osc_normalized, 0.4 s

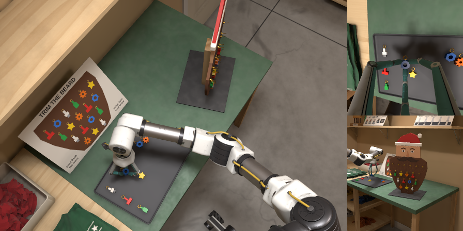R 586 73 61, -3 18 -98, -15 -97 -17, 21, tips 0 -16 198, 14 9 199, -15 9 199. Base. Camera 195 87 1415, 31 -23 -93, -66 -75 -3

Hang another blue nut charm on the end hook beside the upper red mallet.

[-0.269, -0.455, 0.062, 0.455, -0.165, 0.079, 0.93, 0.000, 0.000, 0.000, 0.000, 0.000, 0.000, -0.001, -0.008, -0.001, 0.000, 0.000, 0.000]
